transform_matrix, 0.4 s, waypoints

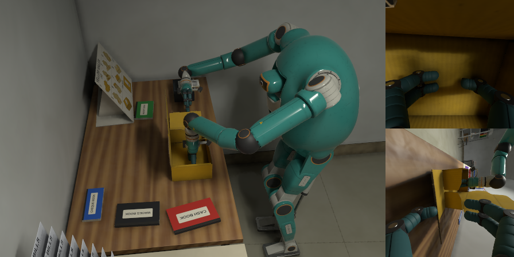R 494 -192 85, 1 94 -34, 0 34 94, 45, tips 0 -30 130, 12 32 130, -12 32 130. L 497 115 3, 1 3 -100, 0 100 3, 36, tips 0 27 129, 12 -26 130, -12 -26 130. Base. Camera 567 1420 1238, -5 -78 -62, -100 8 -3
right matrix: -1.000 0.001 0.006 0.494 0.006 0.336 0.942 -0.192 -0.001 0.942 -0.336 0.085; gripper: 0.045; thumb: 0.000 -0.030 0.130; index: 0.012 0.032 0.130; middle: -0.012 0.032 0.130
left matrix: -1.000 -0.001 0.015 0.497 -0.001 0.999 0.035 0.115 -0.015 0.035 -0.999 0.003; gripper: 0.036; thumb: 0.000 0.027 0.129; index: 0.012 -0.026 0.130; middle: -0.012 -0.026 0.130
base: 0.000 0.000 0.000

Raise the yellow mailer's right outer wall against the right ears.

right matrix: -1.000 -0.005 0.001 0.496 0.000 0.168 0.986 -0.176 -0.005 0.986 -0.168 0.095; gripper: 0.049; thumb: 0.000 -0.033 0.132; index: 0.012 0.033 0.132; middle: -0.012 0.033 0.132
left matrix: -1.000 -0.006 0.009 0.496 -0.005 0.998 0.059 0.114 -0.010 0.059 -0.998 -0.014; gripper: 0.053; index: 0.012 -0.045 0.138; middle: -0.012 -0.041 0.137
